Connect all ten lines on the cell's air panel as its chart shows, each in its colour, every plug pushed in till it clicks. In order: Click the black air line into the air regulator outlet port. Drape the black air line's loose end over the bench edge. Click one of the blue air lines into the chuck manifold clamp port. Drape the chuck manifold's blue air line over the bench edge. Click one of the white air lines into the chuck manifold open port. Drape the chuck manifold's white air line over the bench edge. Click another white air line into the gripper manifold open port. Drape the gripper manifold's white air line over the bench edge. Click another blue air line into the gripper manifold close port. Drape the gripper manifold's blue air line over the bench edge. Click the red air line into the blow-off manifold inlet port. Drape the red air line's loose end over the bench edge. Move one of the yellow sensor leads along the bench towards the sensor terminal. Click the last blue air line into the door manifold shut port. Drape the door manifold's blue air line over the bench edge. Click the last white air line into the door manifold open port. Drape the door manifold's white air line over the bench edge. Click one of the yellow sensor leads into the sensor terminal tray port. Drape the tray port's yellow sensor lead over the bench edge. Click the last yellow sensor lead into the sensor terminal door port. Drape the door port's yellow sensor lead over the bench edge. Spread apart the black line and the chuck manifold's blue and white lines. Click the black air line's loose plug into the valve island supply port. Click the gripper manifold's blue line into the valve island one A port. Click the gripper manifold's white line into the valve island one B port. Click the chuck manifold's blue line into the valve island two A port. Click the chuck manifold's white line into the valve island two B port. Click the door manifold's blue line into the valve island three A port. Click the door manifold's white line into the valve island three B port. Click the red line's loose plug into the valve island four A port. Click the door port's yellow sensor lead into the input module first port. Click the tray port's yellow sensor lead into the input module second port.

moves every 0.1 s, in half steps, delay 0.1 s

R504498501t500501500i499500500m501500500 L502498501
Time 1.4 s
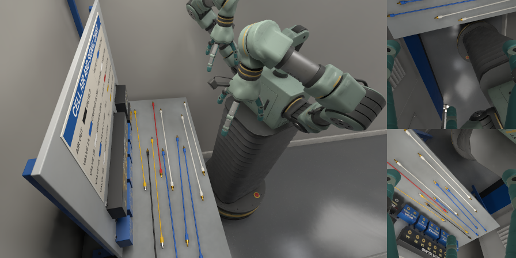C548 R537608451500600500550500413142t500418647i571541647m429541647e515576511 L543607364500600500450500587142t500582647i571459647m429459647e605573341

Rt500509500i492496500m508496500 L496496500499500504500
Rt500512500i490494500m510494500 L484492498495500509500
R502498501t500511500i491494500m509494500 L462486494489500517500
Rt500507499i491495499m509495499 L439480492483500528500
Rt500506500i491495500m509495500 L419474489481500535500
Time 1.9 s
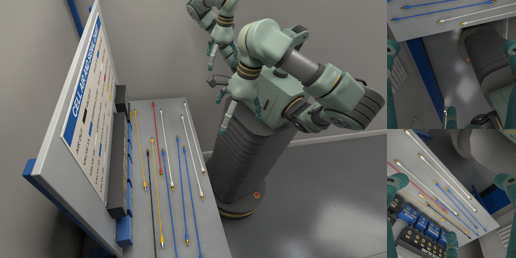C548 R537608451500600500550500413122t500431647i560534647m440534647e515576511 L539606363494600496450500587142t500582647i571459647m429459647e604572342

Rt500505500i491495500m509495500 L411472488477500540500
Rt500506500i490494500m510494500 L409466488476500542500
Rt500507500i490494500m510494500 L410458490475500544500
Rt500508500i490494500m510494500 L412450491475500544500
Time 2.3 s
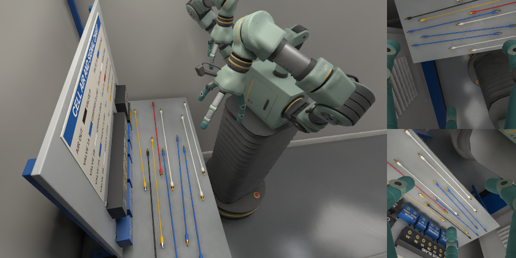C548 R537608451500600500550500413098t500439647i548528647m452528647e515576511 L523601360471594483450500587142t500582647i571459647m429459647e599572345

Rt500508500i490494500m510494500 L415444492476500542500
Rt500508500i490494500m510494500 L418440491476500542500
Rt500508500i490494500m510494500 L421434494476500542500
Rt500509500i489494500m511494500 L425428496475500544500
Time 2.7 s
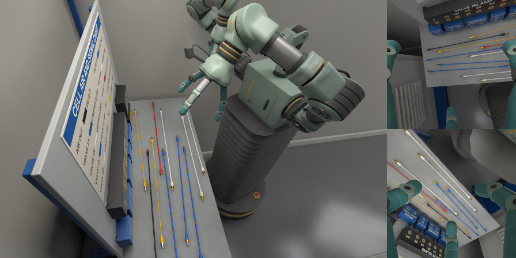C548 R537608451500600500550500413073t500449647i536521647m464521647e515576511 L507591358449581470450500586142t500582647i571459647m429459647e595571349

Rt500512500i489494500m511494500 L430424500475502544500
Rt500512500i489494500m511494500 L434418501475502544500
Rt500512500i489493500m511493500 L437416504476502542500
Rt500512500i489493500m511493500 L442412506476500542500
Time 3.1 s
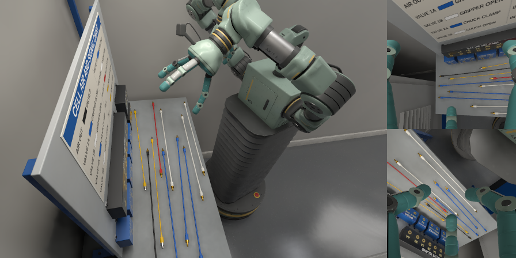C548 R537608451500600500550500413044t500463647i523513647m477513647e515576511 L493578358431560460450500587142t500582647i571459647m429459647e591571353

Rt500513500i495497500m505497500 L448408508476500542500
Rt500513499i495498499m505498499 L455404513476500542500
Rt500507500 L458404514476500542500
Rt500509496i484491492m516491492 L467416514478500537500
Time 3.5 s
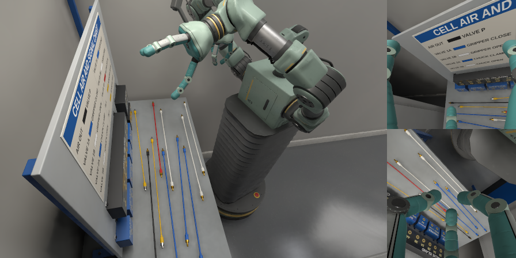C548 R537608451500600500550500413021t500479646i515509647m485509647e515576511 L483562359419536453450500587142t500582647i571459647m429459647e588570358

Rt500503500i499499500m501499500 L475436510483500528500
Rt500508497i491495495m509495495 L488460504489500517500
Rt500518491i481489486m519489486
Rt500500501i501500500m499500500
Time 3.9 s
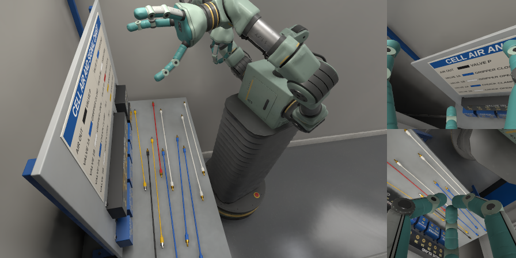C548 R537608451500600500550500413002t500487644i506503643m494503643e515576511 L478551361415518451450500587142t500582647i571459647m429459647e586570361

Rt500494504i508506504m492506504
Ri508506504m492506504 L503498499
Ri505504503m495504503
hold
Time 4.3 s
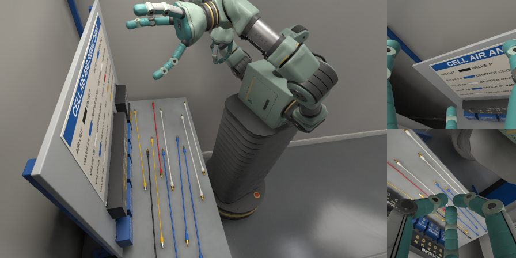C548 R537608451500600500550500413013t500485646i512507646m488507646e515576511 L478551360415517451450500587142t500582647i571459647m429459647e585570361

hold
hold
L507496498
R507496498 L509494499
hold
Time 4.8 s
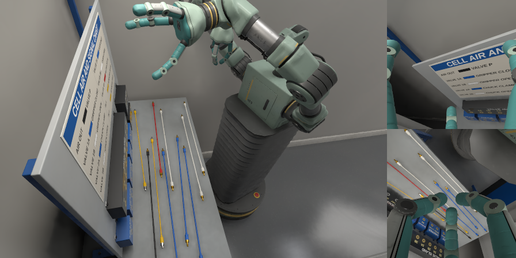C548 R537608451500600500550500413015t500484647i513508647m487508647e515576511 L478550360415517451450500587142t500582647i571459647m429459647e586570361

hold
hold
L504498500
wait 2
B501504499
B503513496
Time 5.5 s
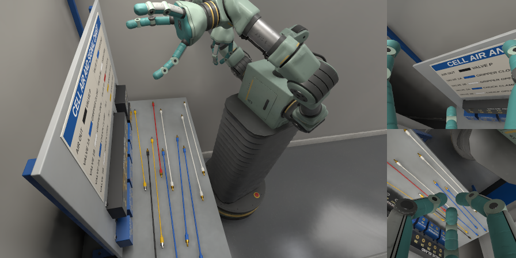C548 R537608451500600500550500413015t500484647i513508647m487508647e515575511 L478550360415517451450500587142t500582647i571459647m429459647e586569360

L506498496 B505526492
B507537488
R510496484 B510547485
B512555483
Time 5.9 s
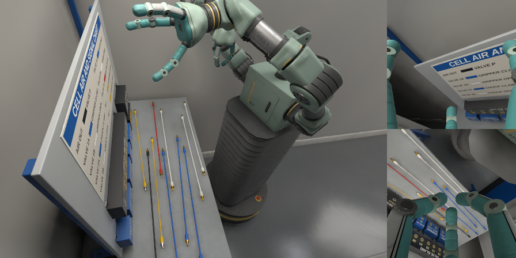C548 R541608442500600500548500412015t500484647i513508647m487508647e521575499 L480550354414517453452501588142t500582647i571459647m429459647e588570347

B513562481
B513566479
B514567478
B514567478
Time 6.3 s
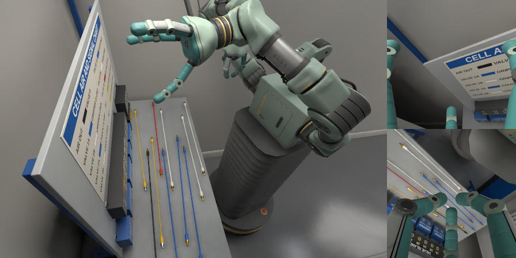C548 R548608421500600500543500410015t500484647i513508647m487508647e532575480 L482550335411518458457500590142t500582647i571459647m429459647e590570324

B514565480
B513560481
B511553483
B509545486
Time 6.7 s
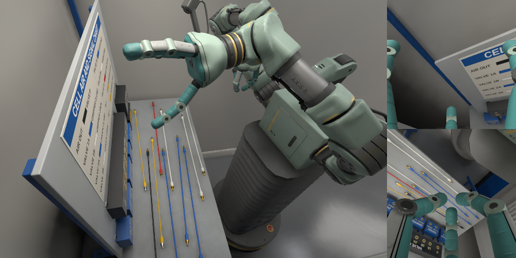C548 R555608399500600500537500407015t500484647i513508647m487508647e542575461 L484550317409518463462500593142t500582647i571459647m429459647e590569302

B507535490
B505523493
B502511496
hold
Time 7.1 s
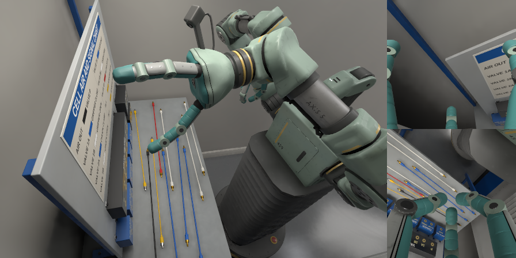C548 R558608388500600500535500406015t500484647i513508647m487508647e545576453 L485550308408518466465500594142t500582647i571459647m429459647e590569292

hold
hold
hold
hold
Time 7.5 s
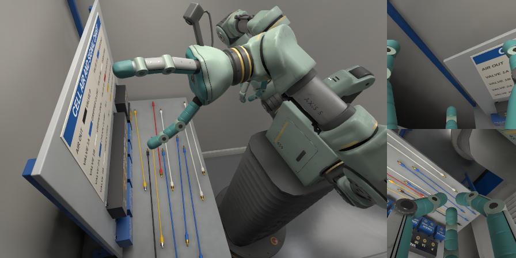C548 R557608390500600500535500406015t500484647i513508647m487508647e545575452 L484550311408517466465501594142t500582647i571459647m429459647e590569292

hold
hold
hold
hold
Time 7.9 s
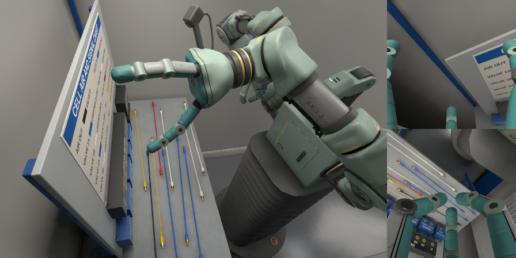C548 R557608388500600500535500406015t500484647i513508647m487508647e545575452 L484550309408518466465500594142t500582647i571459647m429459647e590569292

hold
hold
hold
hold
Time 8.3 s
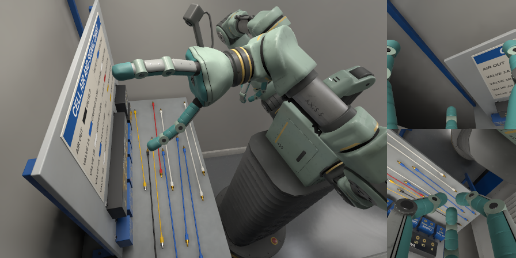C548 R557608389500600500535500406015t500484647i513508647m487508647e545575452 L484550310408517466465500594142t500582647i571459647m429459647e590569292

R502500498500498500500
R501504496498494498500
R499508496497490495500
R497512493495486493500e489514504
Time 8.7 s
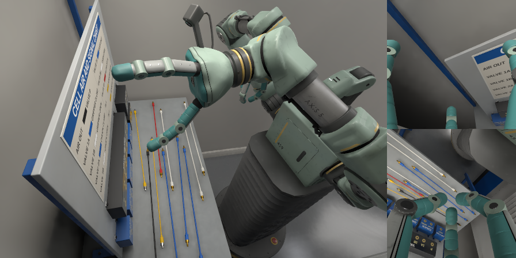C548 R557608389501600499537499407015t500484647i513508647m487508647e544576452 L484550310408517466465500594142t500582647i571459647m429459647e590569292

R498514491494484491500e488516508
R496520489492480488500e486520510
R496522487488476486500e480526508
R497526485486472485500e478530510
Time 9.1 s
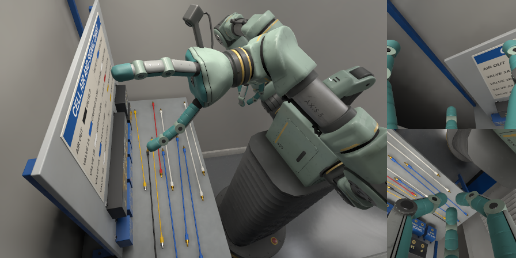C548 R556612387507600496546493411015t500484647i513508647m487508647e542579454 L484550310408517466465500594142t500582647i571459647m429459647e590570292

R497528483483470483500e477534512
R498532479479468482500e475538514
R498534477475468479500e475542516
R501534474472466478500e474546518
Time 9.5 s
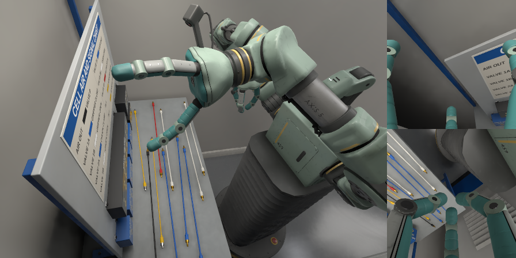C548 R555617384519597488560479423015t500484647i513508647m487508647e538585456 L484550310408518466465500594142t500582647i571459647m429459647e590569292

R503534472468466478500e474550520
R504534468464466477500e474554520
R506532467458470474500e476556522
R505530464454472473500e477560524
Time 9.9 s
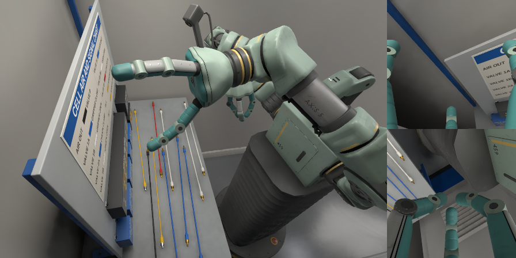C548 R556623379536590475569457442015t500484647i513508647m487508647e534594460 L484550310408517466465500594142t500582647i571459647m429459647e590569292

R505526462450476474500e479564527
R501522462446480476500e482566529
R498520459442486475500e486568530
R492516458440494474500e490570533
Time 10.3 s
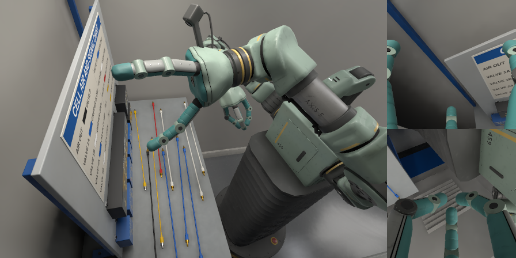C548 R556627372554573457567432470015t500484647i513508647m487508647e531605465 L484550310408517466465500594142t500582647i571459647m429459647e591569292

R483514458437502476500e493572535
R473512458439512480500e497574538
R460514462440520483500e501576539
R445518465442530485500e507574540
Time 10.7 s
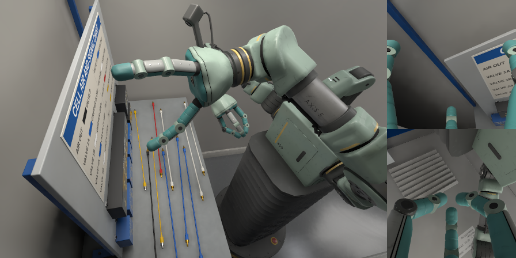C548 R553629364561544434556418497015t500484647i513508647m487508647e531617471 L484550310408517466465500594142t500582647i571459647m429459647e591569292

R432526471448540486500e513572541
R419536479453550489500e519568542
R407550487463556493500e521566541
R397564497472562497500e525562541
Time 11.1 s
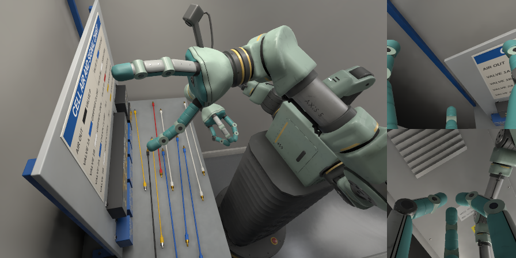C548 R540634358545516412551415511015t500484647i513508647m487508647e534629479 L484550310408518466465500594142t500582647i571459647m429459647e591569292

R393576508484566499500e527554538
R390588520496570499500e528548536
R391596528506570501500e525536531
R394598535516568501500
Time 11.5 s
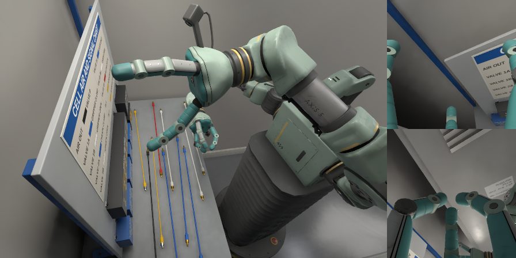C548 R520647360508506400552415498015t500484647i513508647m487508647e539637485 L484550310408518466465500594142t500582647i571459647m429459647e591569292

R401596540524564502500
R408588544532560502500e507508505
R414578545536556501500e498500498
R422566544541552500500e490490490
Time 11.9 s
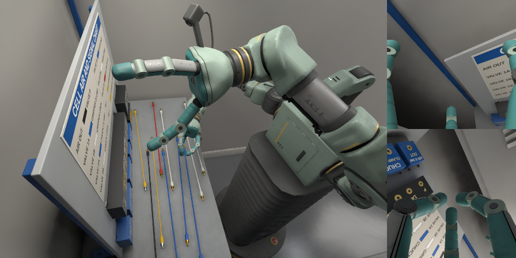C548 R501664367470520407547418468015t500484647i513508647m487508647e541640488 L484550310408517466465500594142t500582647i571459647m429459647e591569292

R429552544541546498500e483484485
R435538543543542496500e480474476
R443532544546538494500e475470471 Le494502501
R453524544550534495500e472464466
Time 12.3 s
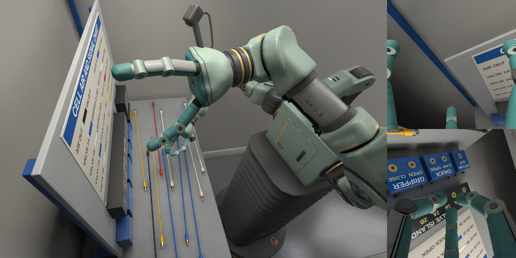C548 R487675376448542425532429438015t500484647i513508647m487508647e538636485 L484550310408517466465500594142t500582647i571459647m429459647e591569292

R462522550550532493500e474466467
R472518554552528492500e474468465
R483516558553524488500e478464467
R493512560556518486500e479464470
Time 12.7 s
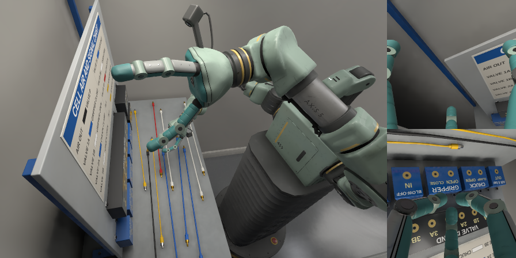C548 R480680385439563452516450415015t500484647i513508647m487508647e535630480 L484550310408518466465500594142t500582647i571459647m429459647e590570292

R503508562556514484500e480466468
R511504561556510482500e480468466
R517500560554506482500e482470466
R524496557553502479500e485470471
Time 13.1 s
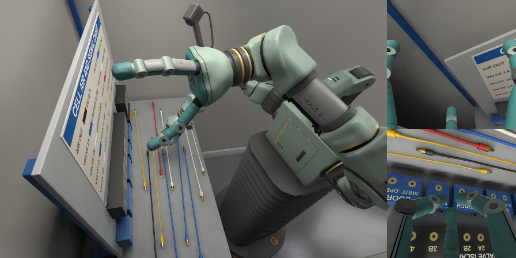C548 R480682397443580480506479402015t500484647i513508647m487508647e532625476 L484550310408517466465500594142t500582647i571459647m429459647e591569292

R528492554551498479500e487470471
R529486552549496477500e487472471
R532484549545492478500e489474471
R531478542543490478500e490476476
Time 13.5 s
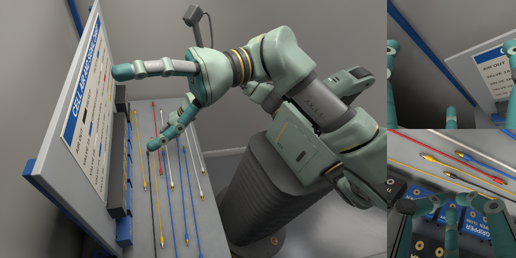C548 R485681408454589505506508401015t500484647i513508647m487508647e531620472 L484550310408518466465500594142t500582647i571459647m429459647e591570292

R531476538539490479500e490478476
R530476534537488478500e490480476
R527474531533488478500e492482478
R523474529530486479500e494484480
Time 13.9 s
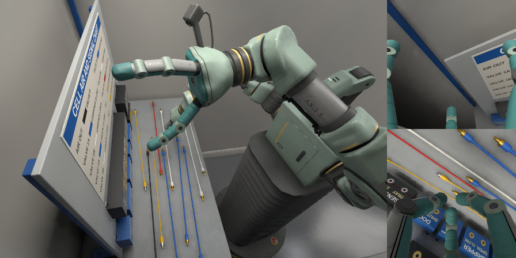C548 R490678415465591522516529406015t500484647i513508647m487508647e530616469 L484550310408517466465500594142t500582647i571459647m429459647e591569292

R522474524528488481500e493486482
R521476520525486484500e493490482
R517476517521488486500e495488485
R515478515517488487500e496490487
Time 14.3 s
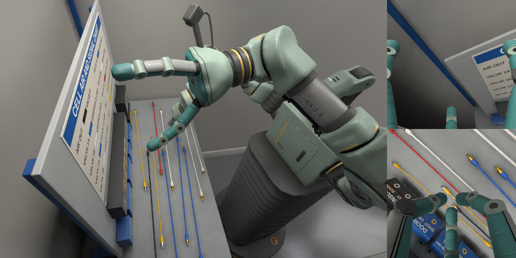C548 R494674420472590534527542413015t500484647i513508647m487508647e529613467 L484550310408517466465500594142t500582647i571459647m429459647e591569292

R514480513514490488500e496492487
R513484508512492490500e496494489
R509486506510494492500e496496489
R507488503507496495500e496498491
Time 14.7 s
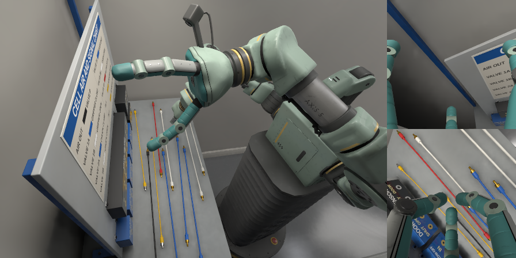C548 R496671422476588540535547419015t500484647i513508647m487508647e529612466 L484550310408517466465500594142t500582647i571459647m429459647e591569292

R506492503505496497500
R504494501
hold
hold
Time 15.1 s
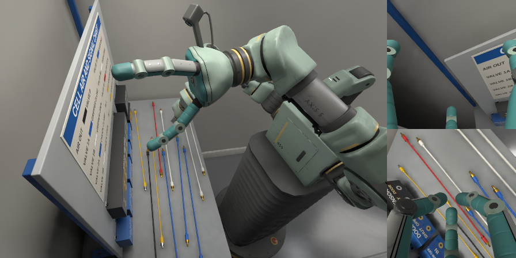C548 R496670423477588542538548421015t500484647i513508647m487508647e529611465 L484550310408517466465500594142t500582647i571459647m429459647e591569292

R498500491502502500500
R491508482506504503500
R478518467509506504500
R467530451513508507500
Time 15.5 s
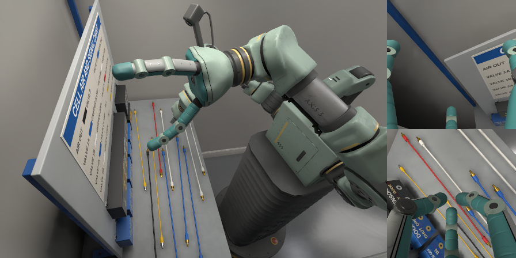C548 R494672421477586545536550421015t500484647i513508647m487508647e527611461 L484550310408517466465500594142t500582647i571459647m429459647e591569292

R451540434517510505500
R444548420521510506500
R439552413524508504500
R440554409522506502500
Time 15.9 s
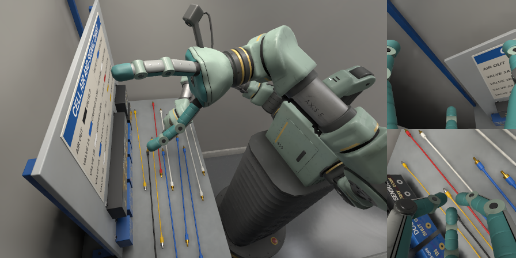C548 R485680409478580556530560426015t500484647i513508647m487508647e519614440 L484550310408518466465500594142t500582647i571459647m429459647e591569292

R439558411518506499500
R441560414514506501500e483584363
R442564420509506504500
R442568430507506507500
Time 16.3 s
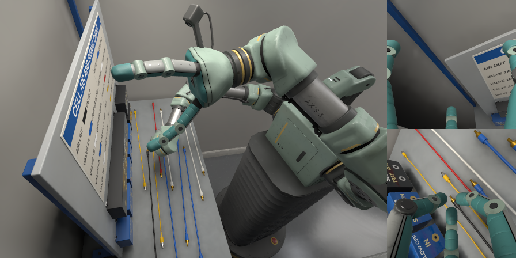C548 R474691394481574565527567431015t500484647i513508647m487508647e516626416 L484550309408518466465500594142t500582647i571459647m429459647e591569292

R449568448502508509500
R458568466500508508500
R470558488
R479548502499502504500
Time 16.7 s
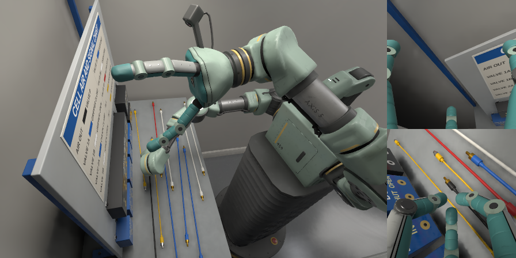C548 R465703386482572567521569431015t500484647i513508647m487508647e517641401 L484550309408518466465500594142t500582647i571459647m429459647e591569292

R488530512499502504500
R496518511
R500506510
hold
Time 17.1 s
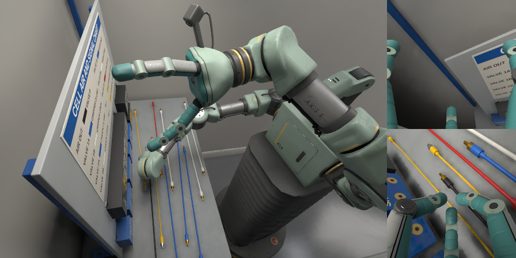C548 R463707388482572567519570431015t500484647i513508647m487508647e518645401 L484550310408517466465500594142t500582647i571459647m429459647e591569292

R504498503
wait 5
R504494503
hold
hold
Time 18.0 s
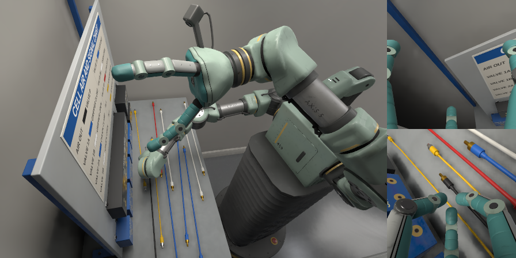C548 R463707388481572567519569431015t500484647i513508647m487508647e518645401 L484550309408517466465500594142t500582647i571459647m429459647e591570292

hold
R502504509
R499512516500502500500
R494524531500506500500
R490532541500508500500
